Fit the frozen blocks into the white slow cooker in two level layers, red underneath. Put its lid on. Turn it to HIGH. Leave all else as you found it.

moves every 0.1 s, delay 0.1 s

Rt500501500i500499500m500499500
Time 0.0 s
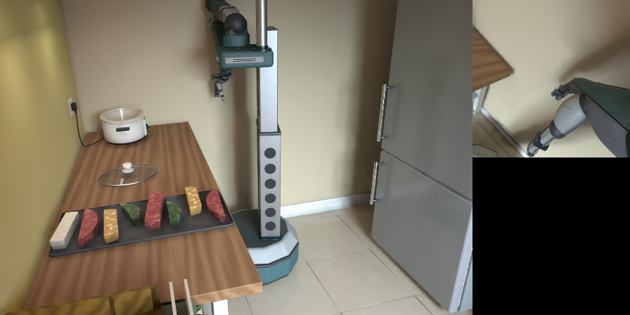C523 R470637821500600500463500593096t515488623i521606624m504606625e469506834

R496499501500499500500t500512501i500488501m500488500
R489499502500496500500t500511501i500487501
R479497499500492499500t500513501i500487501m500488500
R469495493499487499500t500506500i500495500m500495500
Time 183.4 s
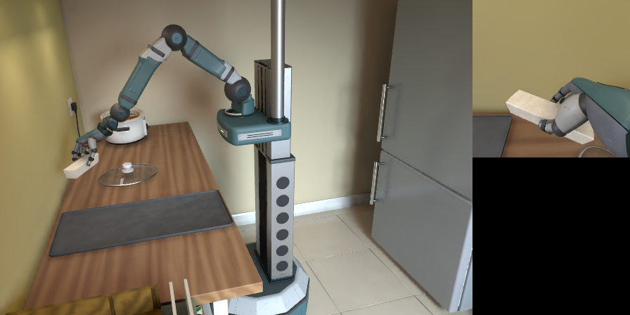C523 R349640588487586450402496520021t514525624i515577625m506545563e440533634

R494490557501509500500
R494490557500510500500
R494491556500510500500
R494492557500510500500
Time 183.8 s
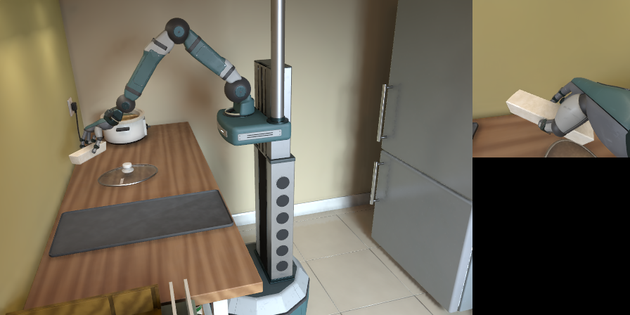C523 R347636612480586453406496533021t515525624i515577625m506545563e442527644

R494492557501510500500
R494493557501510499500
R494493557500510500500
R494493557500510500500
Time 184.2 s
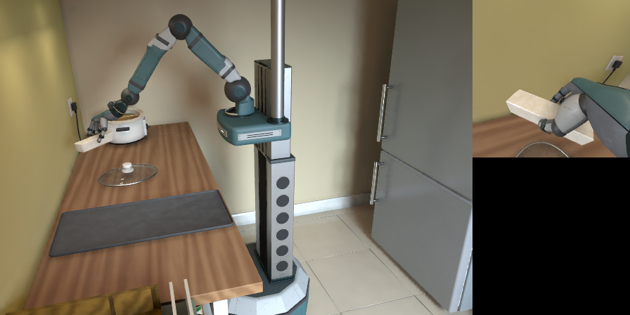C523 R345632639473586457413497549021t516525624i515577625m506545563e444524653

R494494557500510500500
R494495557500510500500
R494495557500510500500
R494496558500510500500
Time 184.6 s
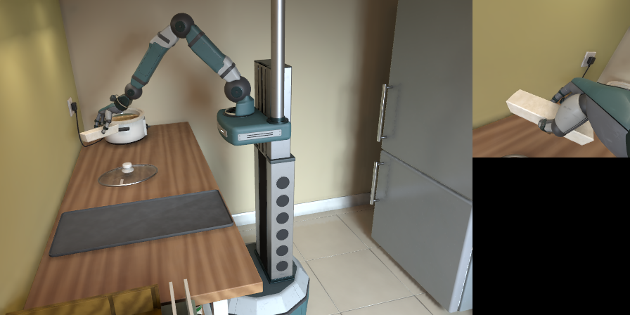C523 R343631663466586462421497562021t516525624i515577625m506545563e445524662

R495497558501510500500
R495497558501510500500
R495498557500510500500
R495498557500509501500
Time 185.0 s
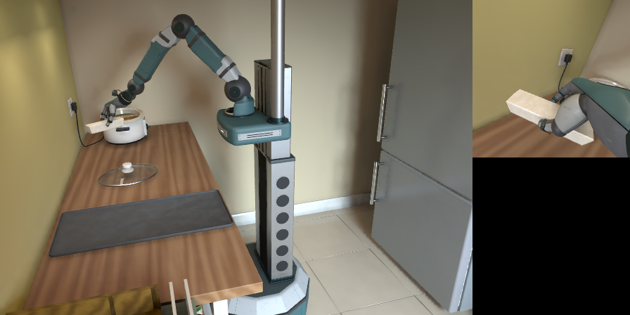C523 R341630684462586466430497571021t516525624i515577625m506545563e445525670

R495498557501509501500
R495499557501509500500
R495499557500509500500
R495499557500509500500
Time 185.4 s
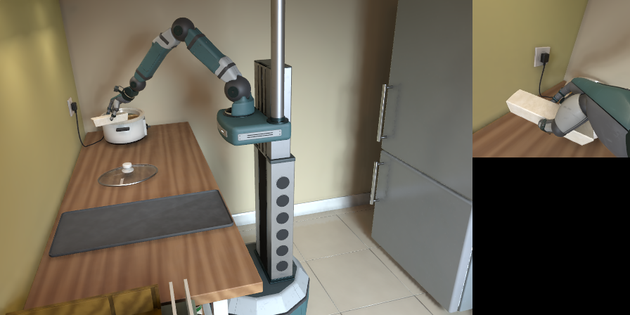C523 R339630711457586473442497581021t516525624i515577625m506545563e443529679

R495498557501508500500
R495498557501508500500
R495498558500508500500
R496499558500508501500
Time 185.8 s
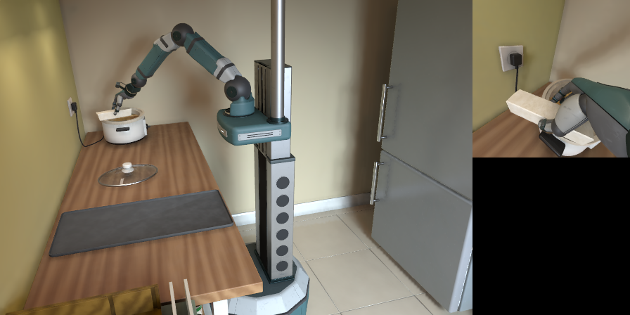C523 R337630735455586478452497588021t516525624i515577625m506545563e441535688

R496499556501507501500
R495498555501506500500
R495498553501506500500
R496499547500506501500
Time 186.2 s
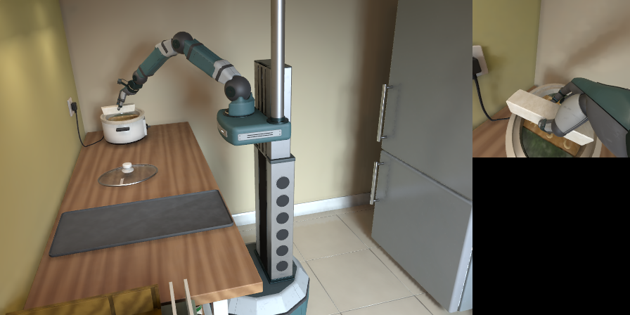C523 R336630757453586483460497592021t516525624i515577625m506545563e439544698

R498499534500504501500
R500498521501502500500
R500498510
hold
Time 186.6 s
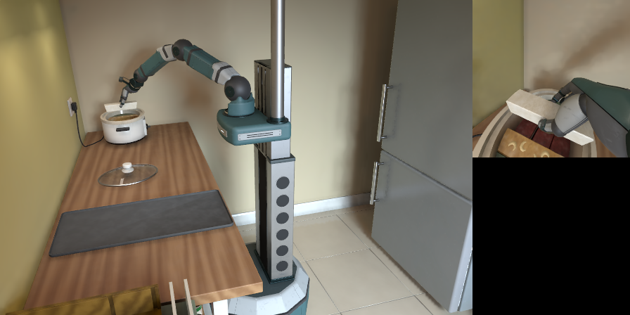C523 R335630772452587486466497594021t516525624i515577625m506545563e438552704

R501498501500501501500
hold
hold
R501504499502499501500
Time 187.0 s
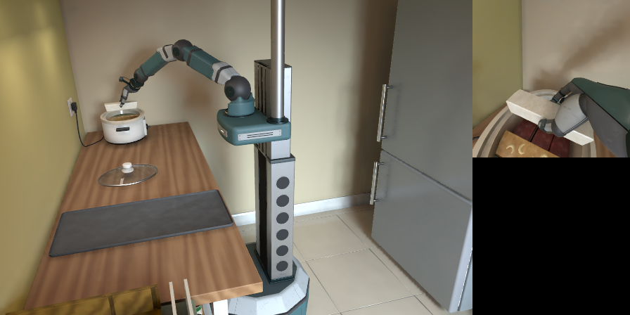C523 R335629773451586486466496594021t516525624i515577625m506545563e438553705

R501510498503499502500
R500518498
R500524499501500501500
R500524500501500501500
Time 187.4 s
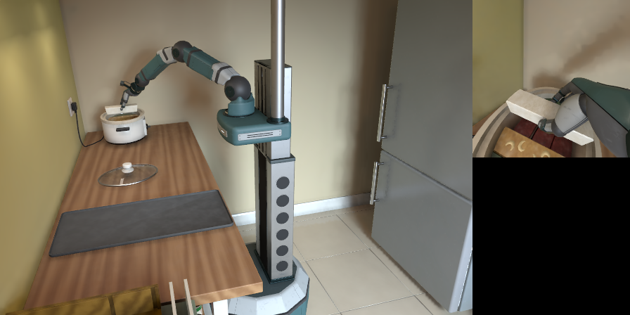C523 R335635772450586488465493594021t516525624i515577625m506545563e437554705

R500519500
R501515500
R501513499
R501510500
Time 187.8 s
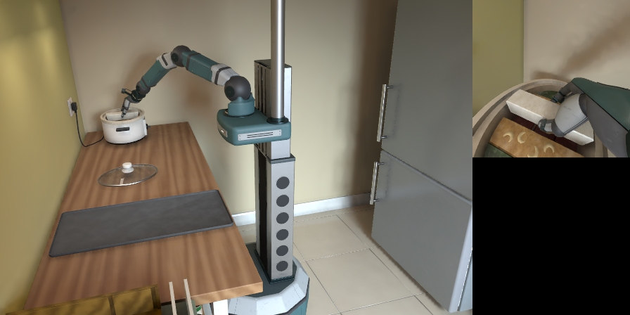C523 R334644772449585488465492593021t516525624i515577625m506545563e435559706

R501508500
R501505500
hold
hold
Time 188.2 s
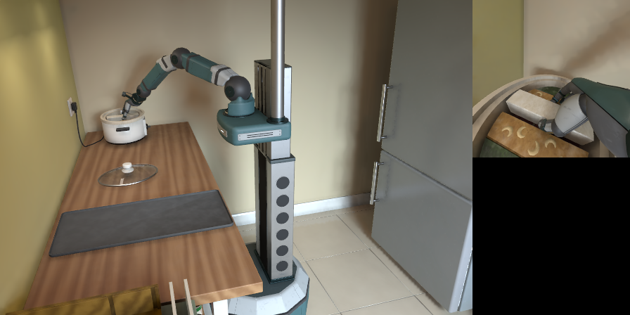C523 R335648772449585488465492594021t516525624i515577625m506545563e435562707

hold
hold
R500499499t501518495i502481496
Rt500506499i500494499
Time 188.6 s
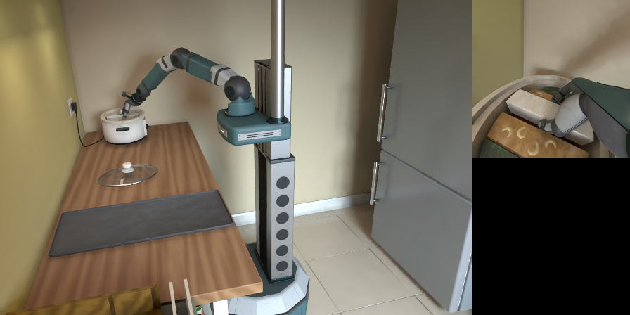C523 R335648772449585488465492593021t516525624i515577625m506545563e435562707

Rt500499500i500501500
Rt500497500i500503500
Rt501496500i501504500
Rt500493500i500503500m500500502
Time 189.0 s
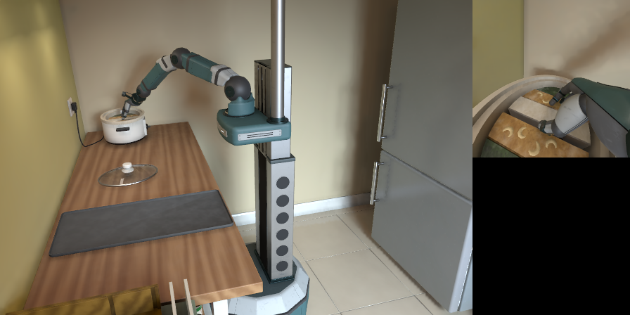C523 R334647772449585488465492593024t515523624i515579625m506545563e435562707

Rt500493500i500499500m500499506
Ri500497500m500500506
Rt500494500m500499505
Rm500500503
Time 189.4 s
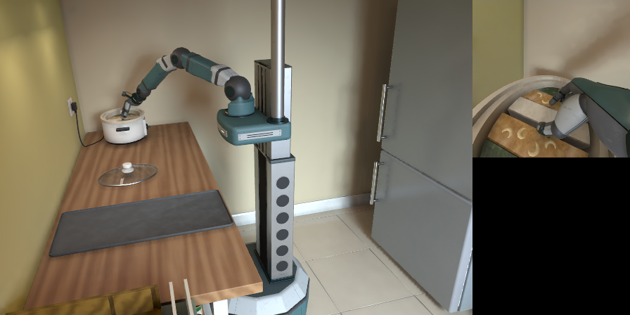C523 R334647772449585488465492593027t516519624i515579625m506544569e435562707

Rt499493500
Rt499493501m500500501
Rt499492501
R501500499t499492501
R501495499t499491500
R501487498t498492500
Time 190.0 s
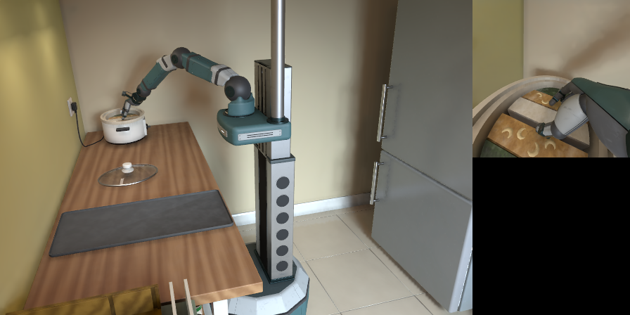C523 R335647772449585488465492594031t516515625i515578625m506544571e435562707

R502474495501498499500t499499500m500500501
R504466487502496497500t500504500m500500502
R509474472505492495500m500500502
R513488458508488494500t501500500i500504500m500500502
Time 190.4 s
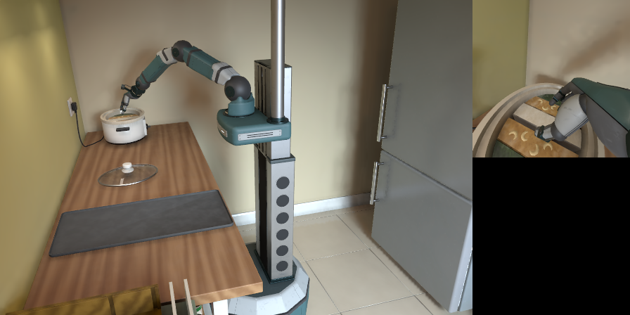C523 R335638770451586488463492592035t515512624i515578625m506544572e437554704

R515497451509485493500t500498500
R514501450508485493500m500500501
R514504451508485493500
R514504451509484493500
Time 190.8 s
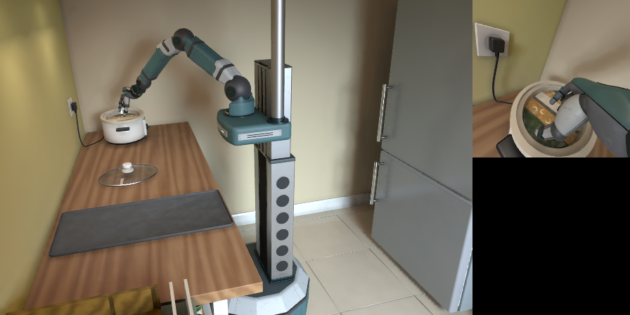C523 R342635748463592491442485580036t515512624i515582625m506544574e440540696

R514504451509484493500
R514504452508485494500
R513505452508485494500
R513505453508484494500
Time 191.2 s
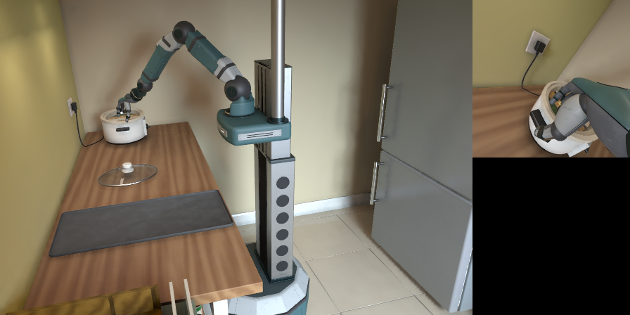C523 R348637730473596495426482564036t515512624i515582625m506544574e443532687

R513506453508484495500
R513506454508484495500
R513506455508484495500
R513506456508484496500
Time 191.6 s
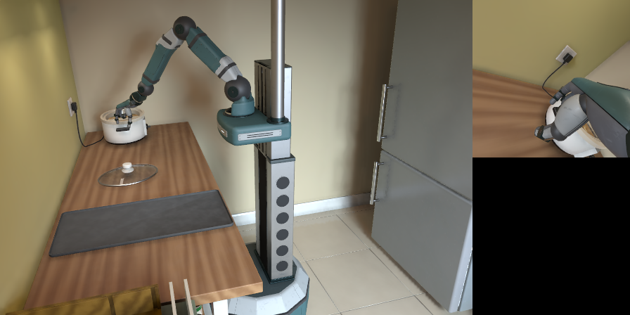C523 R354640709482598503410483540036t515512624i515582625m506544574e445527679

R513506456508484497500
R513507456508483496500
R513507457508483496500
R513507458508484497500
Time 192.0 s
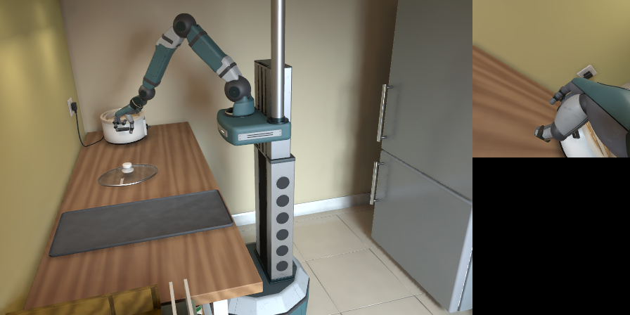C523 R359642691486598512402485514036t515512624i515582625m506544574e446524672

R513508458508484498500
R513508458508484498500
R512508459508483498500
R513508460508483498500
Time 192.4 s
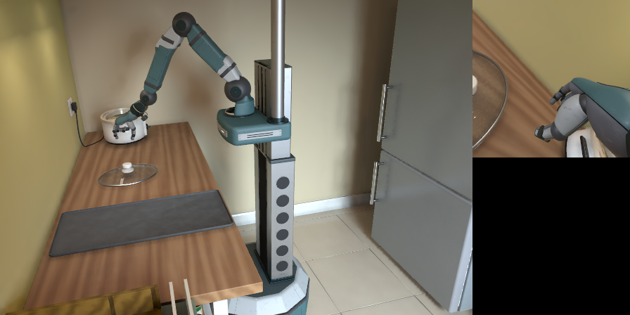C523 R364646673486597520401488488036t515512624i515582625m506544574e446523665

R513508460507484498500
R513509460507484499500
R513509460507483499500
R513509461507483499500
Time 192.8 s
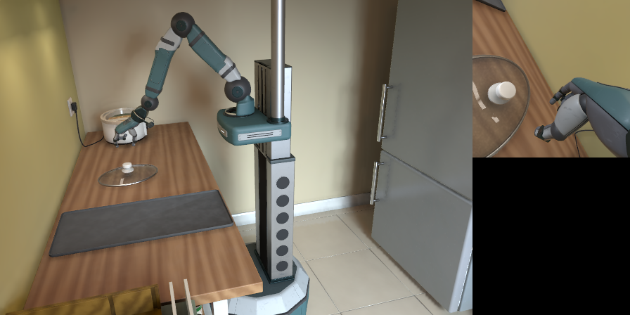C523 R369649657482595527407493463036t515512624i515582625m506544574e446523658

R513508463507484500500
R512508466506485500500
R509506473505488500500
R506503482503492500500
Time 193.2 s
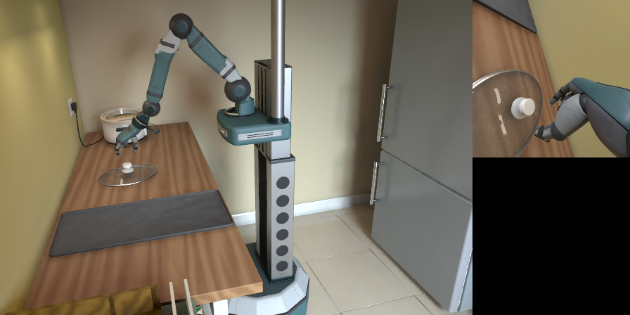C523 R373653643476592532419499442036t515512624i515582625m506544574e445524651

R503501491
hold
hold
hold
R500505500501499500500
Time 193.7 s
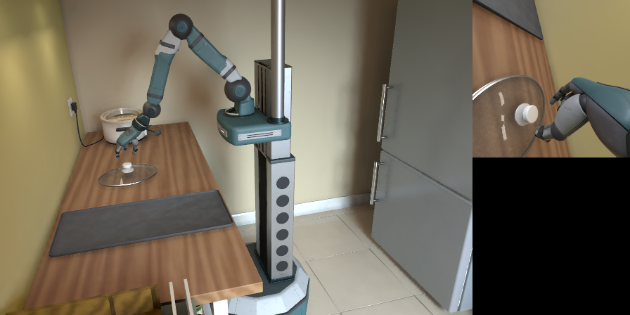C523 R374653639474591533421500438036t515512624i515582625m506544574e445524649

R500510500501499501500
R500516500501498502500
R500519500502498502500
R500518500
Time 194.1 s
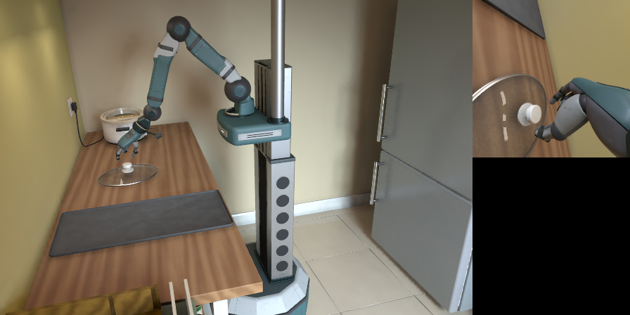C523 R374657639473590533423500437036t515512624i515582625m506544574e442527648

R500515500
R500512500
R500509500
R500506500
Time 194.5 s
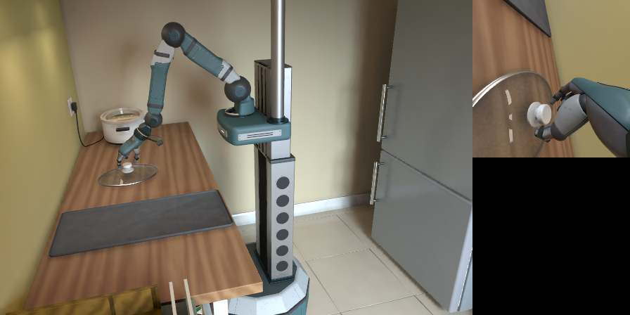C523 R374664640471590534423500436036t515512624i515582625m506544574e437532648

R500502500
hold
Rt500506500i500495500
hold
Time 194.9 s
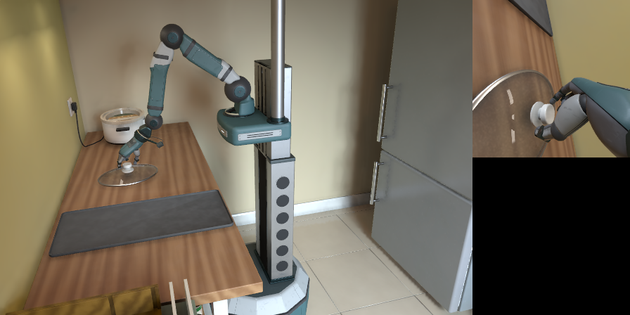C523 R374665640471590534423500436036t515512624i515582625m506544574e436533648

Ri500495500
Rt500504500i500495500
Rt500504500i500495500
Ri500495500
